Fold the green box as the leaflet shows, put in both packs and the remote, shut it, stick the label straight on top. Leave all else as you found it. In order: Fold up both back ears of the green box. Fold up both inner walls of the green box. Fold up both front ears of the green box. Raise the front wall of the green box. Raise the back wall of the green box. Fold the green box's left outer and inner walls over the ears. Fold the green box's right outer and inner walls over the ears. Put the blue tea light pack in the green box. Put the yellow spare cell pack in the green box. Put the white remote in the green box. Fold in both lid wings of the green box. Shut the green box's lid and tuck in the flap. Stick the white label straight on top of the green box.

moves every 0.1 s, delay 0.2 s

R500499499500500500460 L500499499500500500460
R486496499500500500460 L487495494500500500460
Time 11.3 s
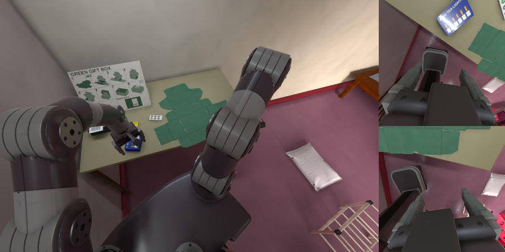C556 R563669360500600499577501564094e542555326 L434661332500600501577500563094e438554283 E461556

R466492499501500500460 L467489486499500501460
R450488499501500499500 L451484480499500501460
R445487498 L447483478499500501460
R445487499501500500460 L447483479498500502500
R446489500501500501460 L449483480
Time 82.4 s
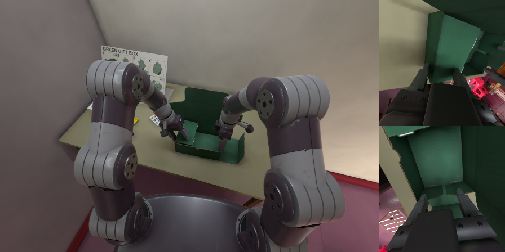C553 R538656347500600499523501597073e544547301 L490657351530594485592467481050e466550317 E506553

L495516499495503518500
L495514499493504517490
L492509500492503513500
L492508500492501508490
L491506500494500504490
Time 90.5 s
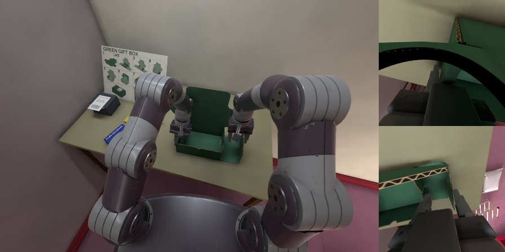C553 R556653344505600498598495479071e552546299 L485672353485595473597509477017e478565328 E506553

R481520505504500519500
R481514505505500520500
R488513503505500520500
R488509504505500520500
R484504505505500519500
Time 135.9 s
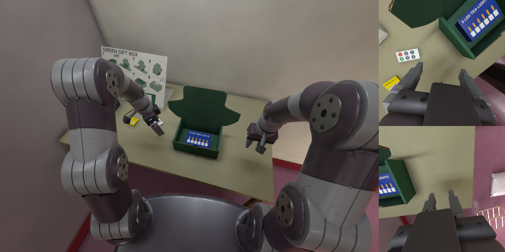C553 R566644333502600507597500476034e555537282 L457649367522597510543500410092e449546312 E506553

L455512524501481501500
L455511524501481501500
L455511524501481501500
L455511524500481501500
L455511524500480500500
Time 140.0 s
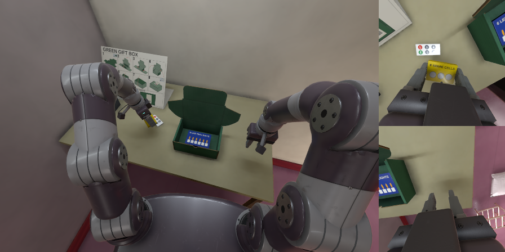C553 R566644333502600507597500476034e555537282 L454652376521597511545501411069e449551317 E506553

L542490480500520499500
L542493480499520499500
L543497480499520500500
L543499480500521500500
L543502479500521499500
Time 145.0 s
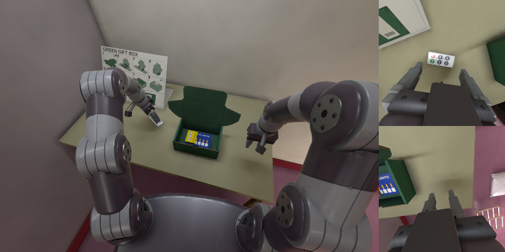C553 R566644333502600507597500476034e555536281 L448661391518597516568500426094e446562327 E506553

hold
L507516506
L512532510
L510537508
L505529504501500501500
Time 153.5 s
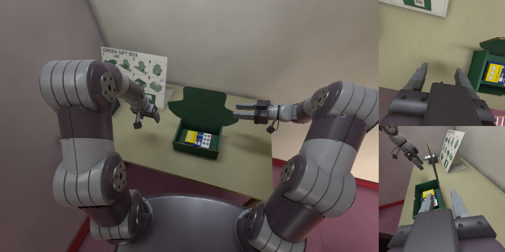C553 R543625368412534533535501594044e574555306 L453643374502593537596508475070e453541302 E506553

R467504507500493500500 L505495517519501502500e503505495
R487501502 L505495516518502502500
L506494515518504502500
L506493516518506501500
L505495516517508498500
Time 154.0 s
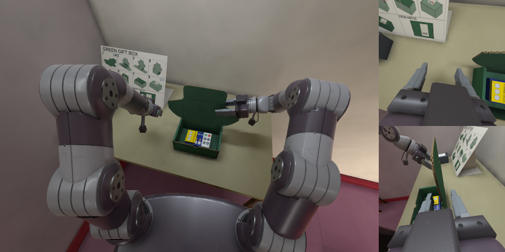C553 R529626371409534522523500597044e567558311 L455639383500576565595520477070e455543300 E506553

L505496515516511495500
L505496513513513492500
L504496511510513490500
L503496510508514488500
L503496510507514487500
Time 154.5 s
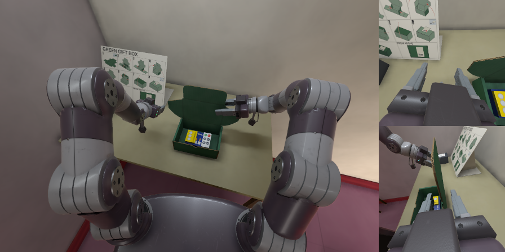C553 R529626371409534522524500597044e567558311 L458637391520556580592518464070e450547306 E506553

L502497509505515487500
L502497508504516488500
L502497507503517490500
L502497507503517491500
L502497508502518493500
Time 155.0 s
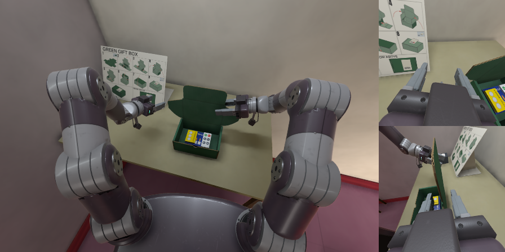C553 R529626371409534522524500597044e567558311 L460636395552542574581503441070e440554315 E506553

L502497507502519495500
L502497507502519497500
L504497507502519498500
L518498507501514499500
L534498507501507500500
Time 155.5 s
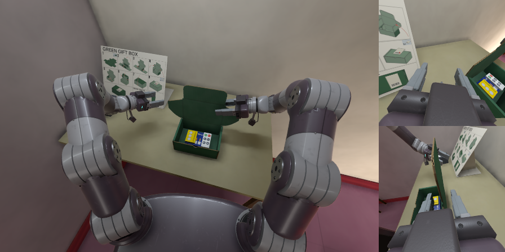C553 R529626371409534522524500597044e568558311 L461635400577535553557499418070e432564324 E506553

L532498505
hold
hold
L499499499
hold
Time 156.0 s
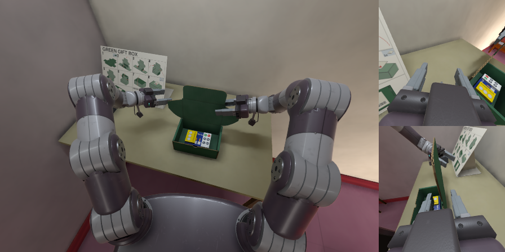C553 R529626371409534522524500597044e567558311 L471634402581534548551500414070e437566327 E506553

hold
hold
hold
R500499499501500500460
R500499499501500500460 L500499497
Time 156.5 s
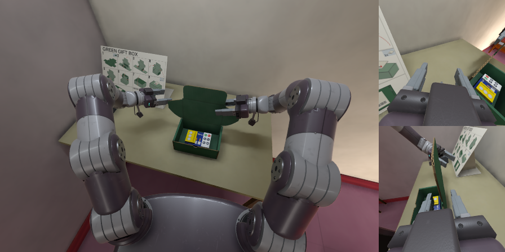C553 R529626371409534522524500597044e567558311 L471634402581534548551500414070e437566327 E506553

R500499499500500500460 L502499489
L504499480
L503498474
L502498472500502500500
L506499470500508500500
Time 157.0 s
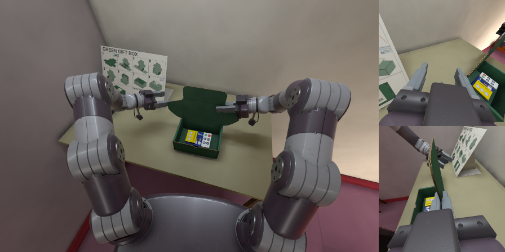C553 R529626371409534522524500597007e568558311 L472634395580534549552500414069e437562324 E506553

L512500470500513499500
L510500481500510500500
L504500492
hold
R500499499
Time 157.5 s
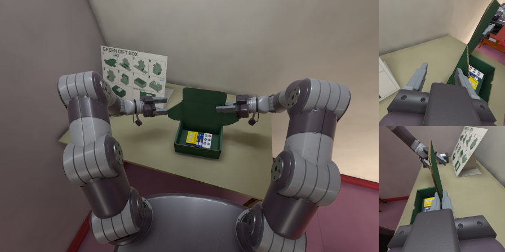C553 R529626371409534522523500597007e567558311 L475635385586534538540500409070e437561322 E506553

R500499499500500500500 L500499498
R500499498500498500500 L499499492500497500500
R501499497500495500500 L500499486500496500500
L511498483500504500500
L522499483500513500500
L529499485500518500500
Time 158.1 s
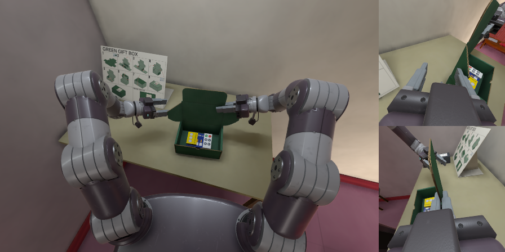C553 R530626370408534517518500598007e568559313 L475635381585534541543500410070e438559320 E506553

L531499487500520500500
L532499492500520500500
L533499496500519499500
L535499500500519499500
L535499502500519500480
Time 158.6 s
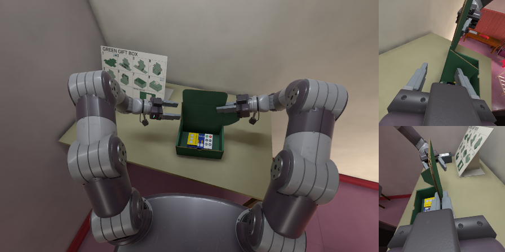C553 R530626370407534517518500598007e568559312 L490634376593535511511500401070e444563326 E506553

L527499500501519500500
L516499496501517500500
L507499495500511499500
hold
hold
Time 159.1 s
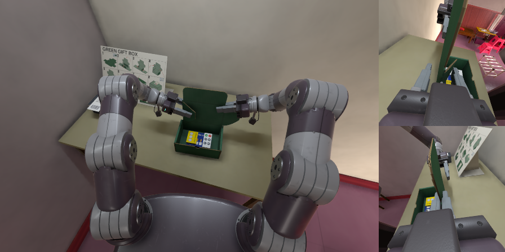C553 R530626370408534518519500598007e568559312 L503634375592535480478500402050e452572334 E506553

L500499499500499500460
L500499499500499500460
L500499500500500500460
hold
R499499499500500500540
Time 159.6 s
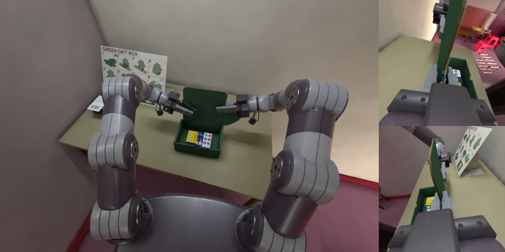C553 R530626370408534517518500598007e568559312 L503634375592534478477500403011e452572334 E506553

R499499498500500500540
R500499499500500500540
R500499499500500500523
hold
hold
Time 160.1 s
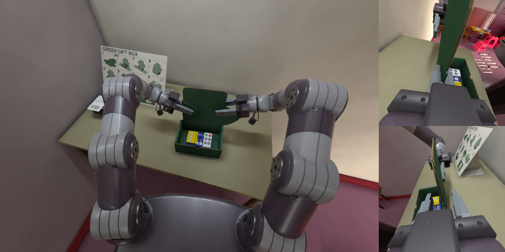C553 R529626370408534517518500598069e568559312 L503634375591534478477500403010e452572334 E506553

hold
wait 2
R521498497501504500500
R543497496500509500500
R554497494500512500500 L500499498
R552498495500512500500
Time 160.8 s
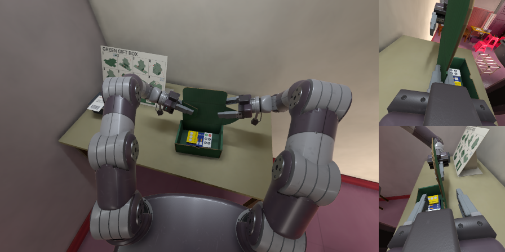C553 R538625370409534523524500597070e572558310 L503634375592534478477500403010e452572334 E506553

R548501497500514500500
R542505499500517500500
R537508499500518500500
R533509501500518500500
R527509507500518500500
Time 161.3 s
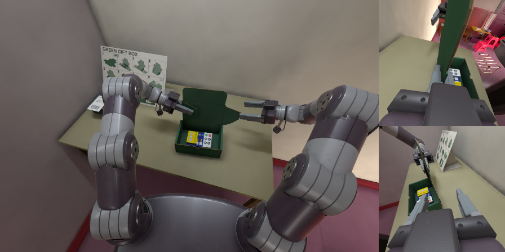C553 R561627369418534546549500587070e582557303 L503634375592534478477500403010e452572334 E506553

R521509513500519500500
R514509520500519500500
R504509524500518499500
R485509519500515499500
R470507508500511500500e479493506
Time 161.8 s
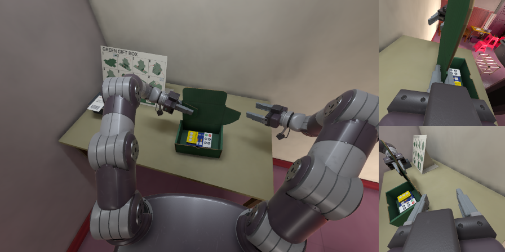C553 R571633377437533570574500567070e583558302 L503634375592534478477500403010e452572334 E506553

R470504487500506500500e483489498
R478501471e491489491
R479500468500494500500e496492492
R476500475500488500500
R482500486500489500500
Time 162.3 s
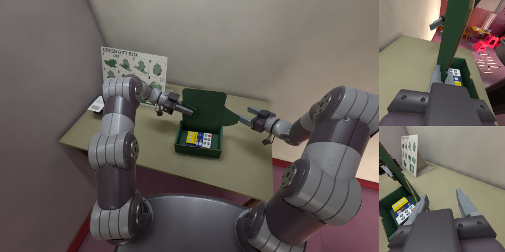C553 R559636371443534575579500561070e577555300 L503635375591534478477500403010e452573335 E506553

hold
hold
hold
R485499497500492499500
R472499495500484499500
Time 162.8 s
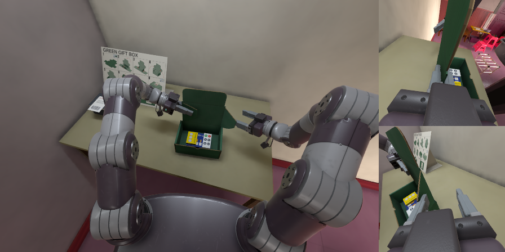C553 R555636367436533569573500568070e576555300 L503636375591534478476500403010e452573335 E506553

R465500496500480500500
R466500498500480500500
R467499502500481500500
R468498507500481500500
R467498512500480500500
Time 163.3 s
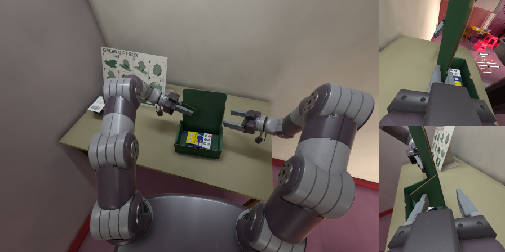C553 R539636367418534546549500587070e572558307 L503636375591534477476500403010e452573335 E506553

R468499514500481500479
R475499509501481500500
R483499501501483500500
R492499498500489500500
hold
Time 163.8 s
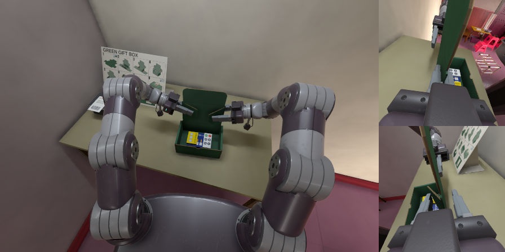C553 R526636371407534515516500599050e567566317 L503636375592534478477500403010e452573334 E506553

hold
R501499499501501500460
R500499499501500500460
R500499499500500500467
hold
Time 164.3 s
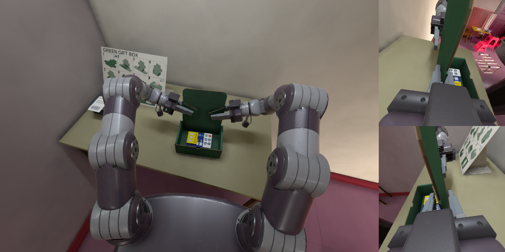C553 R525636371407534511512499599012e567566318 L503636375592534478477500403010e452573334 E506553

hold
hold
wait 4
R500499500500501500519
hold
hold
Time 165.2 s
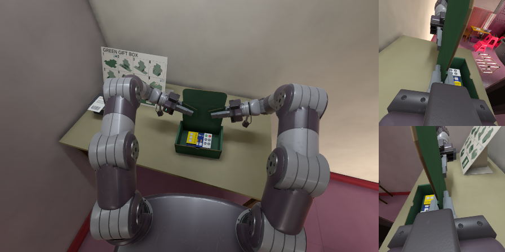C553 R525636371407534510511500599011e567567318 L503636375591534478477500403010e452573334 E506553

hold
R503499495501502500530
R509499488501504500500
R522498483500504500500
R538494484
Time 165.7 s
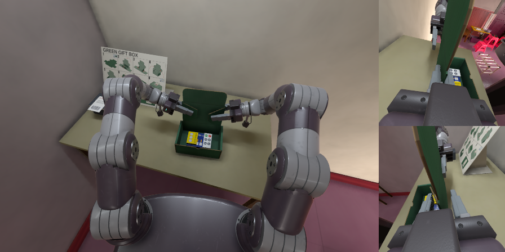C553 R526636370407534513513499599060e568565317 L503636375592534478477500403010e452573334 E506553

R545486491500499500500
R540476500500497500500
R527466510500496501500
R514457519500495501500
R502456525500494503460
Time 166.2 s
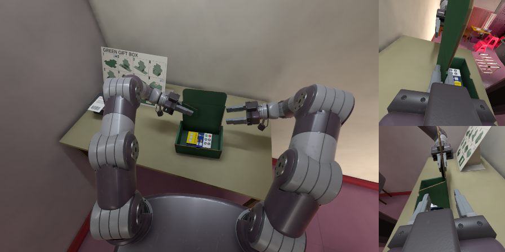C553 R544629366407534513514500599060e576563312 L503636375592534478477500403010e451573334 E506553

R491458530501494506460
R476469526501495506460
R459483516500498503472
R447494506500500502500
R443497502
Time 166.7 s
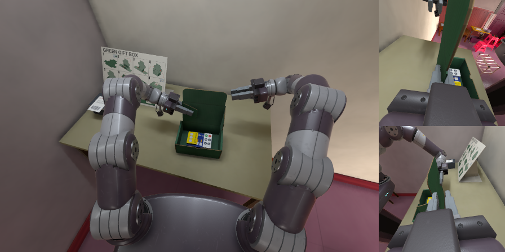C553 R540611379404528505505500600005e572566318 L503636375592534478477500403010e451573334 E506553

R455499501
R477499501
R494499500
hold
hold
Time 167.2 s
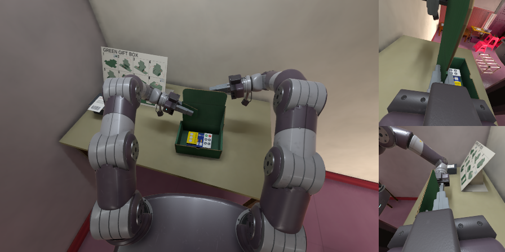C553 R521610381404527505505500600000e563563318 L503636375592534478477500403010e452573334 E506553

hold
hold
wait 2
R498490486 L500500499
R496483474 L500501499
R495486467501501499500
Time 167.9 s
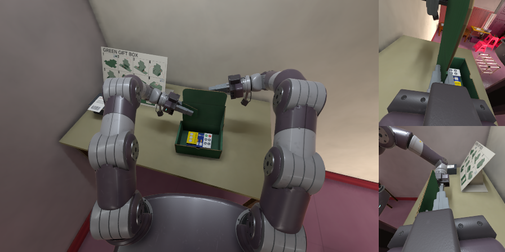C553 R520609379404527505505500600000e563561316 L503636375592534478477500403010e452573334 E506553

R494497466500502499500 L500501498501500500500
R494508465500503500500 L500501499502499500500
R494517464499504500500 L500501499503498500500
R495525465499506500500 L500501497505497500500
R496531468499508500500 L499501495507497499500
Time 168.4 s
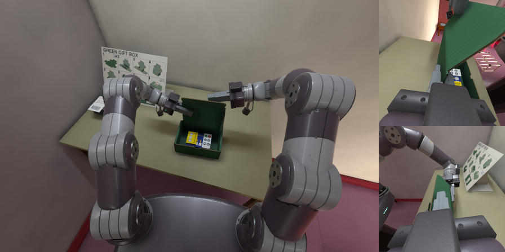C553 R517609363404527511512499599000e561550305 L503636374591534478475505403010e452572334 E506553

R497536474499509500500 L499502493510498499500
R498538480499508499500 L499502492511498498500
R499533487499506499500 L499502492511498498500
R499526493500505499500 L499503492511499498500
R499522495500504499500 L499503493510499499500
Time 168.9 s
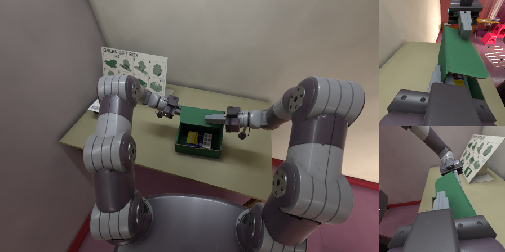C553 R516626352407527525526500597000e561551303 L503637371593534486477523406010e451568331 E506553

R499520495499503499500 L499503493510499499500
R499518494499502499500 L499504492512499498500
R499516491 L498505490514499498500
R499514490500501500500 L498505489515500497500
R498513490 L498505490514500497500
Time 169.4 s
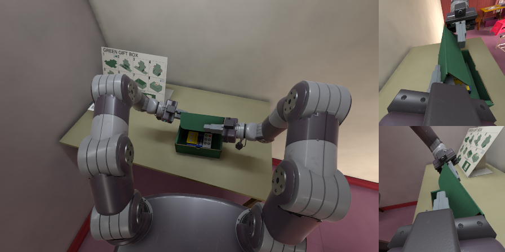C553 R515635349408527530531500595000e562556307 L502638367594533494479544413010e450565328 E506553

R499508493 L499503493508500498500
R499503497500501499500
L500499498500501500500
hold
R500500499 L500500498501500500500
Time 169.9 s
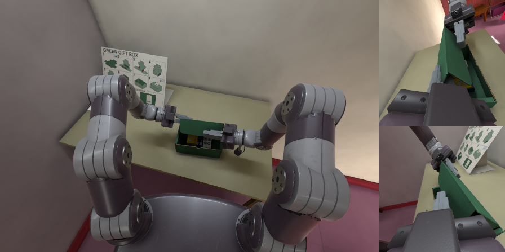C553 R515639346409527531532500595000e563558307 L502640364595532499480556420010e449565327 E506553

R500505496 L499502495506500499500
R499511493 L499505492512500498500
R499514492 L498507491514501497500
R499514492 L498507491514501497500
R500513494 L499506492513501498500
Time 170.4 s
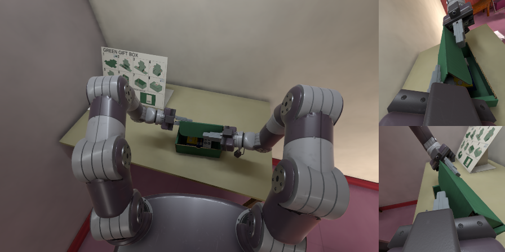C553 R514643344409527531532500595000e563560309 L501642362596529504482568429010e449566326 E506553

R500511495 L499506492512501498500
R500510495 L499506493512501498500
R500509495 L499506493512501498500
R499507494 L499507493512501498500
R499505493 L499508493512501498500
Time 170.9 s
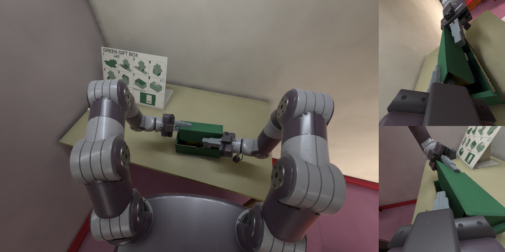C553 R514649341409527531532500595000e564565312 L501645359597524510485583446010e447569326 E506553

R499502494 L499506494509501498500
hold
R500499499
hold
hold
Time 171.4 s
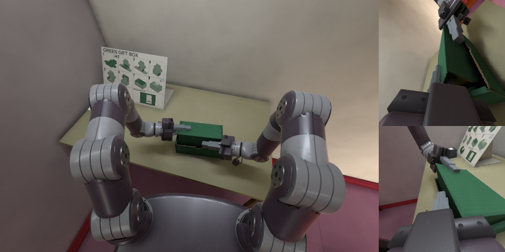C553 R514651339409528531532500595000e565566312 L500647358597520512487589457010e446572327 E506553

R498482490500500500500
R496465483500499499500
R493457492499499496500
R492461509498499494500
R493477528498499494500
R496497538499500496500
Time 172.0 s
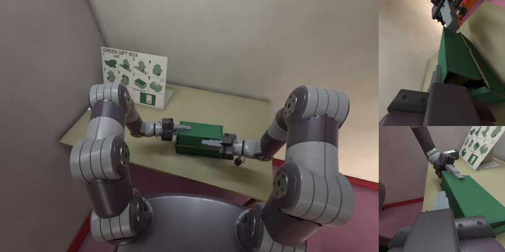C553 R512638337410532530531500595000e559551301 L500647358597520512486589457010e446572327 E506553

R498511532499500498500
R499515517 L500500500500500500514
R500511505 L500501499
L500502498
L500501498
